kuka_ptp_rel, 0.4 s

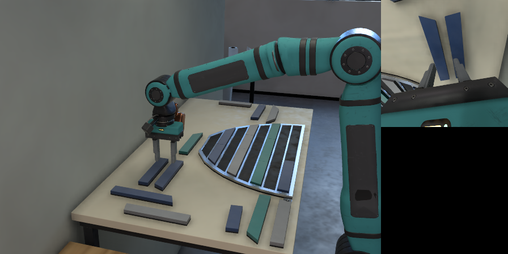R joints -4 4 106 -1 70 86, 675 37 858, -1 -1 -100, 99 13 -1, 44. Camera 70 1096 1449, 41 -84 -37, -90 -44 -1

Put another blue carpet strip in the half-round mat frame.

PTP_REL {A1 -0.63, A2 2.56, A3 -1.64, A4 -0.01, A5 -0.97, A6 0.63}
